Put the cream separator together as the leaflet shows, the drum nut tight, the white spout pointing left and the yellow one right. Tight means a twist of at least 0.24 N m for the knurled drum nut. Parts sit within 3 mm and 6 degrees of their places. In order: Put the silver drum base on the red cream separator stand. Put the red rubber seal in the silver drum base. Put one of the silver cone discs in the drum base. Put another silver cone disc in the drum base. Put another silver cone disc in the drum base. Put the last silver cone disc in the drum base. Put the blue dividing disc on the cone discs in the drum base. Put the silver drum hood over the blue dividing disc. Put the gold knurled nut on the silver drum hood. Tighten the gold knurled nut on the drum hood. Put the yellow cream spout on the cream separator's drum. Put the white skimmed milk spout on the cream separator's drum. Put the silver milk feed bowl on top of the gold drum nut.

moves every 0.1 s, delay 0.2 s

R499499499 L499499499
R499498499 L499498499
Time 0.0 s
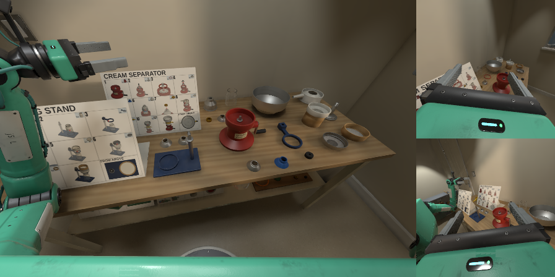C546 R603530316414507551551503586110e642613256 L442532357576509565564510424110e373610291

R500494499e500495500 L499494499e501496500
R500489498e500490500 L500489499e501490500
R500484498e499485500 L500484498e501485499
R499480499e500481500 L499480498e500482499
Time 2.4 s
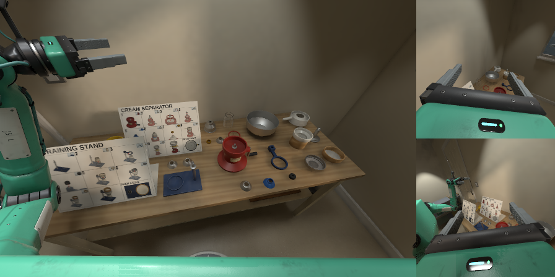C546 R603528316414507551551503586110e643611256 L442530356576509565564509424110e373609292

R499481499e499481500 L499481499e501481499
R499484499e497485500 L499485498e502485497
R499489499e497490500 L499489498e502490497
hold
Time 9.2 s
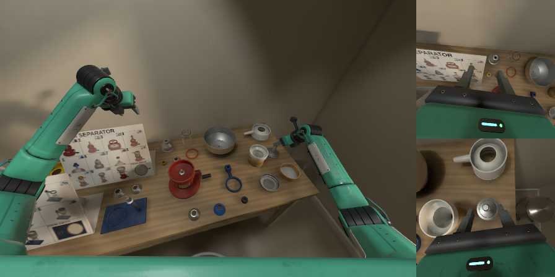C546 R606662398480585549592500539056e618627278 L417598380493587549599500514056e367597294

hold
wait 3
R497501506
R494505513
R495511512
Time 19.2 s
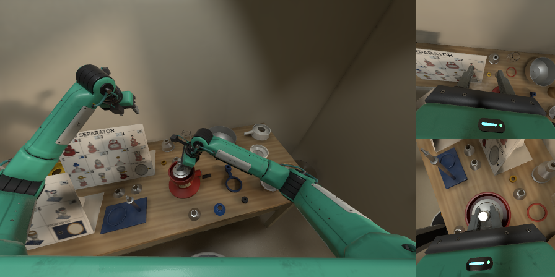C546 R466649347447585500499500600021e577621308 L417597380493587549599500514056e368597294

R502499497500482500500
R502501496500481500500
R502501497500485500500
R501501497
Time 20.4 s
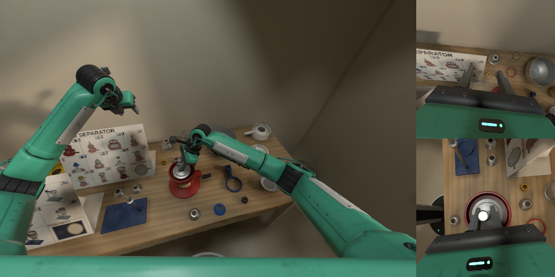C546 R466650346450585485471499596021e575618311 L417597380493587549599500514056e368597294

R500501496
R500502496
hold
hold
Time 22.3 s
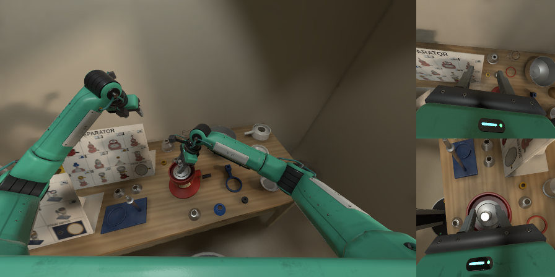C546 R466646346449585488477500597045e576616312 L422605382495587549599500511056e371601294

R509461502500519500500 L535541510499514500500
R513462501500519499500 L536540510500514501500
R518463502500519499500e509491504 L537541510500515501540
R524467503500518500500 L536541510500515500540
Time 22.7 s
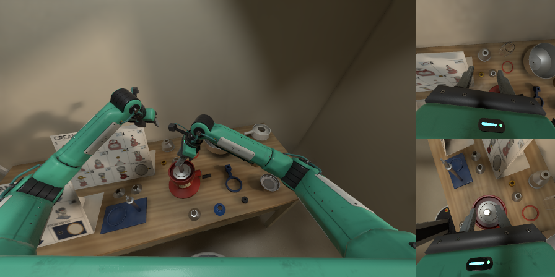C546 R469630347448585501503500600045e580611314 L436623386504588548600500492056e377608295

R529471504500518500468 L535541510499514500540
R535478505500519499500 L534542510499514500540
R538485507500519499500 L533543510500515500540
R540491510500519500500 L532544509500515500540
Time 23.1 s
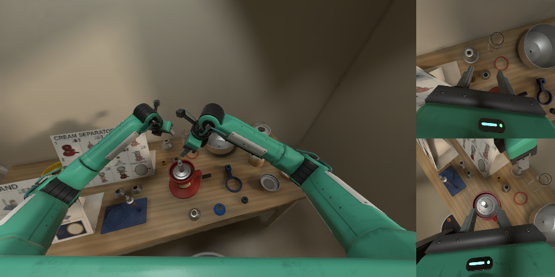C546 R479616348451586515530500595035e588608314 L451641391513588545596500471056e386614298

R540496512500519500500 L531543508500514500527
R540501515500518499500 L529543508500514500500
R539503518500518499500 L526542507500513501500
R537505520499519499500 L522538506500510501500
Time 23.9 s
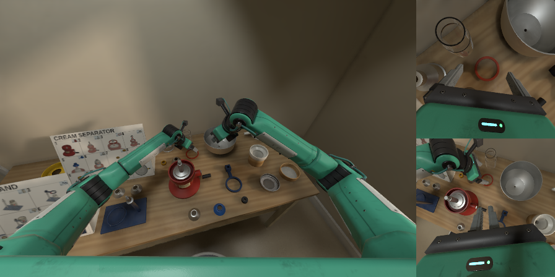C546 R512616362468587538577501564013e606609305 L473677397527589536580500440104e404622302

R533514521500519500500
R533514520501519500500
R532514518500517499500
R529511515500515499500
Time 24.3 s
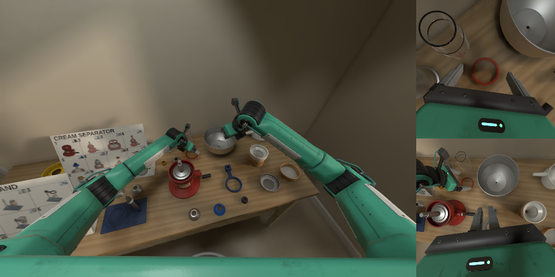C546 R527622372480587545592501540013e611610301 L475680398527589536579500439104e405623303

R525508511500513499500
R519505508500510500500
R513503505500507500500
hold
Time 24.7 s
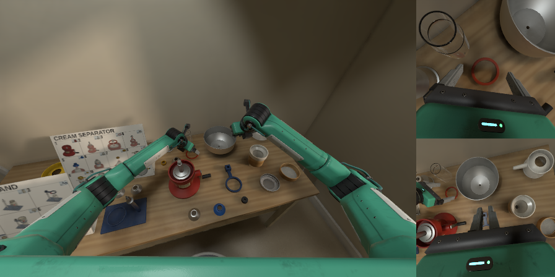C546 R539627379490587548598500519013e613611299 L475680398527589536580500439104e405623302

hold
hold
hold
hold
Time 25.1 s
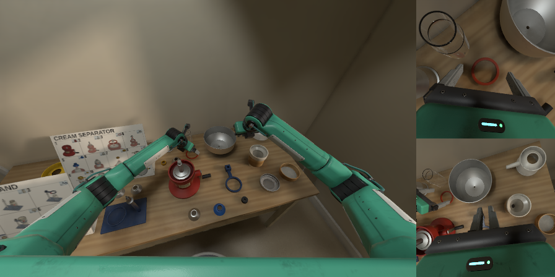C546 R541628380492587548599500515013e613611299 L475680398527589536580500439104e405623303

R498499499
hold
hold
hold
hold
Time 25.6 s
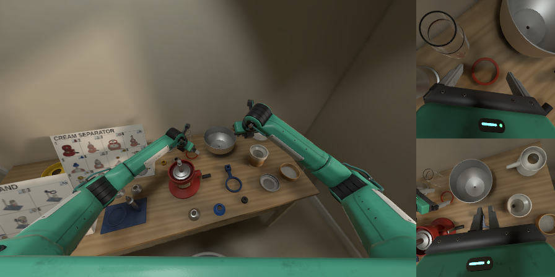C546 R540628380492587548599500515013e613611299 L475680398527589536580500439104e405623303

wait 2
L501507499
L503516500
L503520500
L502518500
L502514499
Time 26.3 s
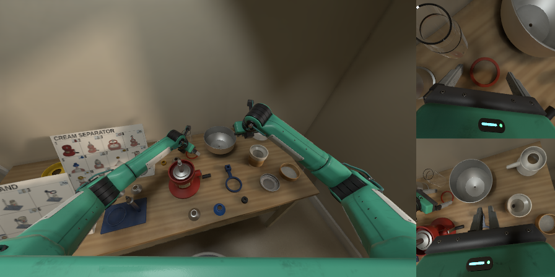C546 R540628380492587548599500515013e613611299 L476686398527589536580500439104e408624302

L501509499
hold
L499500499
L499499499500500500475
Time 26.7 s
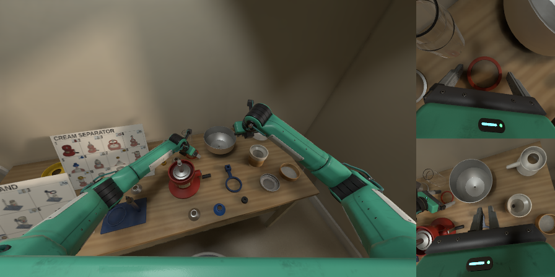C546 R540628380492587548599500515013e613611299 L476691398527589536580500439104e410625302

hold
hold
hold
hold
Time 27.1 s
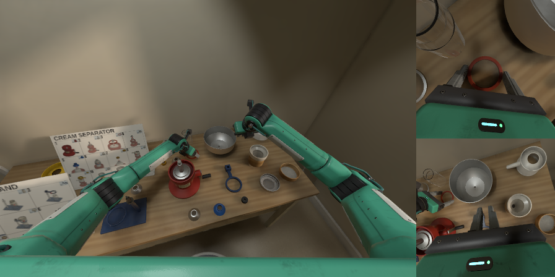C546 R540628380492587548599500515013e613611299 L476691398527589536580500439083e410625302

hold
L500489498
L500478496
L499468493e490497499
L499463488500499499500
L499458483500496499500
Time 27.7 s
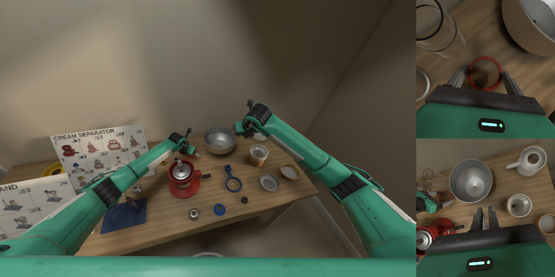C546 R540628380492587548599500515013e613611299 L476685397527589536580500439083e406624302

L498454479500494500500
L498453476500493500500
L499453475499493500500
L499453473499493500500
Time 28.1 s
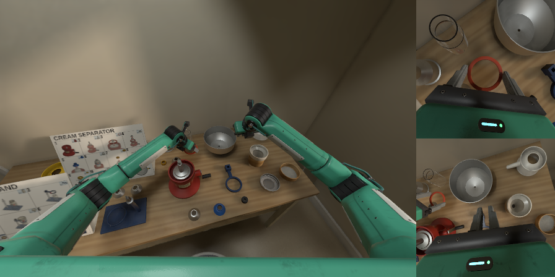C546 R540628380492587548599500515013e613611299 L475666390525589538583500445083e398622300

L499455471500493500500
L500457468500493500500
L499459466499493500500
L498462463499493500500
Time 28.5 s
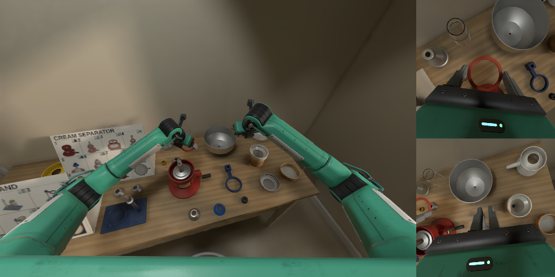C546 R540628380492587548599500515013e613611299 L475647378521589541589500454083e393619299

L496467460499493500500
L494477459500493500500
L493487460500494500500e493505489
L491498464499495500500e492508485
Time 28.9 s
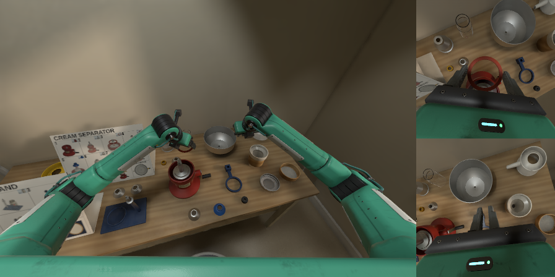C546 R540628380492587548599500515013e613611299 L473631363517589543593500464083e388618297

L491509470499496500500
L493519479
L495526488
L498532494
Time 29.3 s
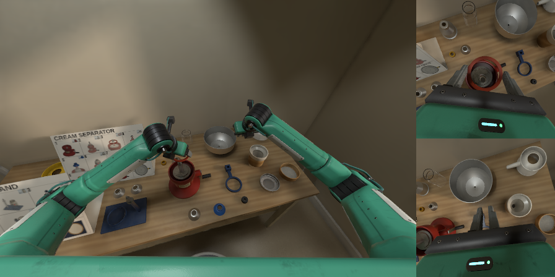C546 R540628380492587548599500515013e613611299 L469632349514589544595500470083e384622290

L499533498
L500528499
L500521499
L500511499
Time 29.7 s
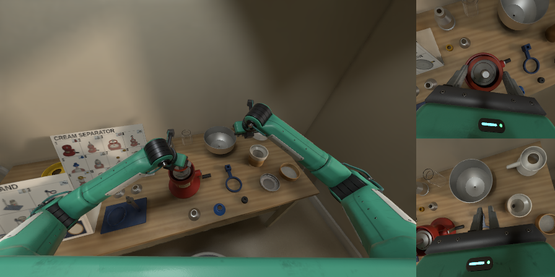C546 R540628380492587548599500515013e613611299 L468646347514589543595500470083e382626283

hold
hold
hold
hold
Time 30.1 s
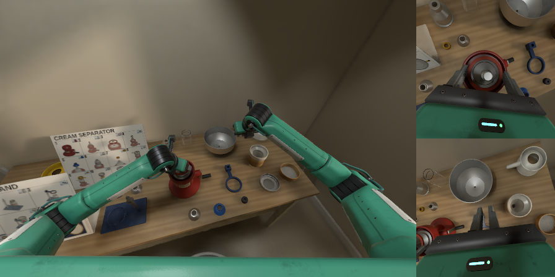C546 R540628380492587548599500515013e613611299 L468650347514589543595500470083e382626282

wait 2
L500503498
L501508498500500501500
L500511498
L500512499
L500511499
L500508499
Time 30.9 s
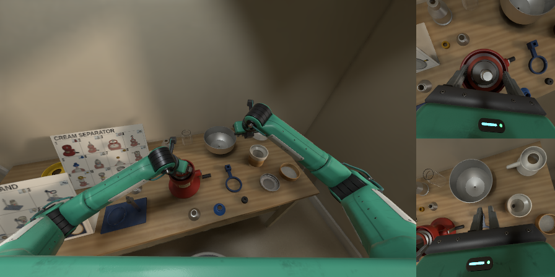C546 R540628380492587548599500515013e613611299 L468654347513589543595501470083e382628280

L500505499
L500504499
hold
hold
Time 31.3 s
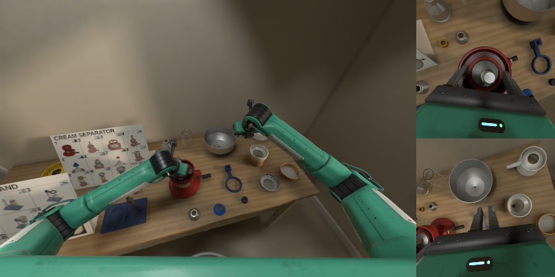C546 R540628380492587548599500515013e613611299 L468658347513589543595501470083e382628279

hold
L500500499
L500501499500500500514
L500501499500500500504
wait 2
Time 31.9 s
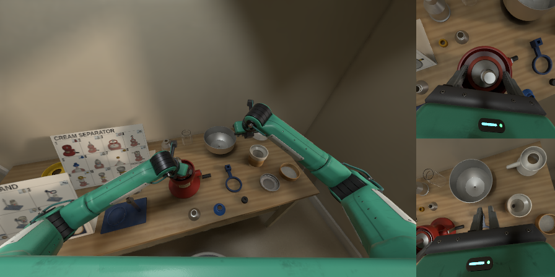C546 R540628380492587548599500515013e613611299 L468658347513589543595501470090e382628279

L500497499
L500489499
L500479498
L500474496
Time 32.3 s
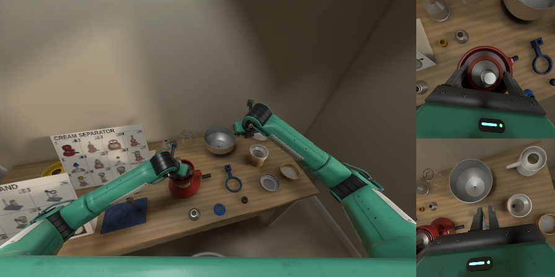C546 R540628380492587548599500515013e613611299 L468658347513589543595501470087e382628279

L500473492
L499479484500502500500
L499486475500506500460
L501495465500510500460
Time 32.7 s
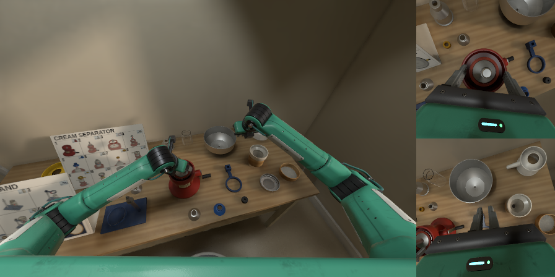C546 R540628380492587548599500515013e613611299 L468647344513589543595501470087e381626282

L504504458499512500460
L508514455499514500500
L512521456499516500460
R500499499 L516528461499516501480
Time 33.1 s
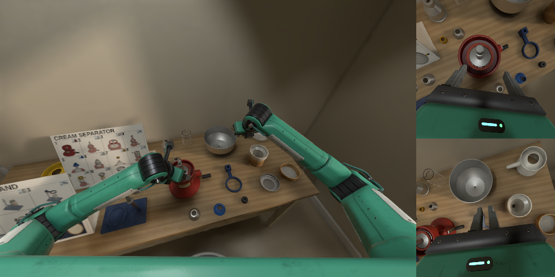C546 R541628380492587548599500515013e613611299 L469647329520589540590500456075e375625274

L520532467500516500500
L521536472500516500500
L519537476499515500500
L514535481499510500500
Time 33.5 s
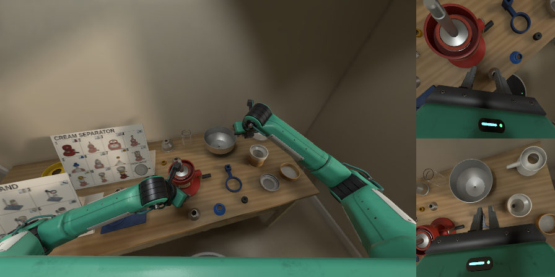C546 R540628380492587548599500515013e613611299 L476660314528590534576500436044e374629267

L510530485
L506524489500501500500
L502518493
L500509497
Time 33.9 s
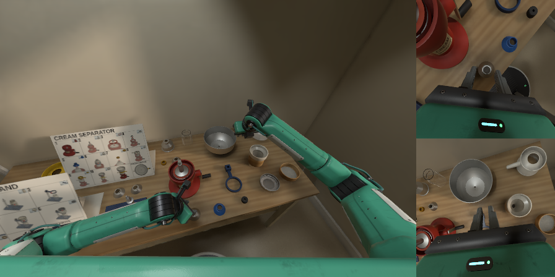C546 R540628380492587548599500515013e613611299 L482674306532590530568500427044e376632262

L500502499
hold
hold
hold
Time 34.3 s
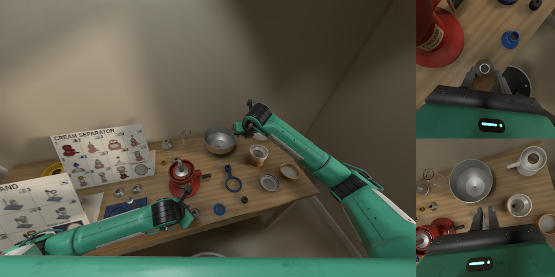C546 R540628380492587548599500515013e613611299 L482678305532590530568500427044e376633261

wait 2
L503506502
L505513505
L505516504
L504515503
L502512501e502501502
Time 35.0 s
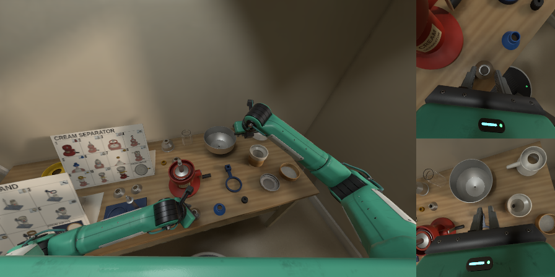C546 R540628380492587548599500515013e613611299 L484681307532590530568500427044e378635261

L501509499
L500504499
hold
L500499500500500500472
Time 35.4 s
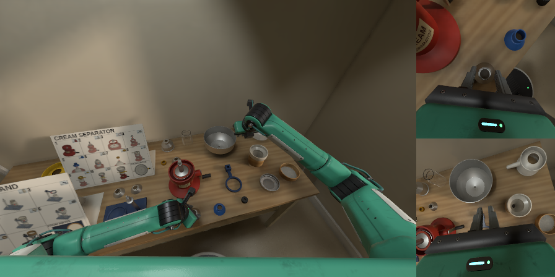C546 R540628380492587548599500515013e613611299 L485687307532590530568500427044e379635261

hold
hold
hold
hold
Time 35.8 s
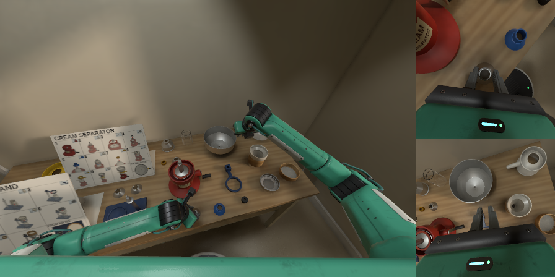C546 R540628380492587548599500515013e613611299 L485686307532590530568500427027e379635262

hold
L500489499500499500500
L499477499500498500500
L499466501500495500500
L499459504500492500500
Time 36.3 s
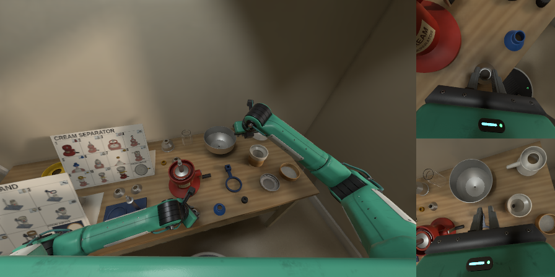C546 R540628380492587548599500515013e613611299 L484682307532590530569500428027e379635262

L499452509500490500500
L497449513500490500500
L496448517500489500500
L495449522500489500500
